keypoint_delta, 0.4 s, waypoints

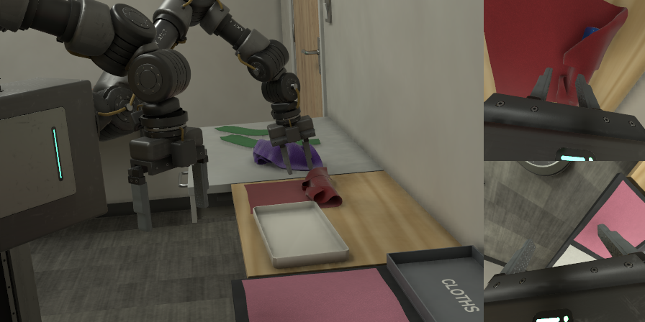R -128 328 997, 0 100 0, 65 0 76, 110. L 113 459 1678, 17 99 2, 98 -17 5, 42. Base. Camera 532, -2 25 97, 100 7 0

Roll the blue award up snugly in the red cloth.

R503501500498500501498500501 L574527504496514498428495495 B500500500
